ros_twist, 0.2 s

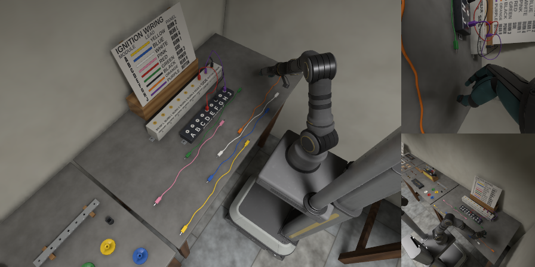R 419 -337 940, 18 -52 -83, 93 37 -3, 16, tips 12 20 104, 12 59 105, 6 37 62. Base. Camera 149 630 1873, 31 -43 -85, -81 -59 1

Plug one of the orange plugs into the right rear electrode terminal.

twist: {linear: {x: -0.100, y: -0.212, z: -0.023}, angular: {x: -0.07, y: -0.05, z: -0.71}}
gripper: {position: 0.016}
thumb: {thumb_x: 0.000, thumb_y: 0.000, thumb_z: 0.000}
index: {index_x: 0.000, index_y: 0.000, index_z: 0.000}
middle: {middle_x: 0.000, middle_y: 0.000, middle_z: 0.000}
cmd_vel: {linear: {x: 0.000, y: 0.000}, angular: {z: 0.00}}
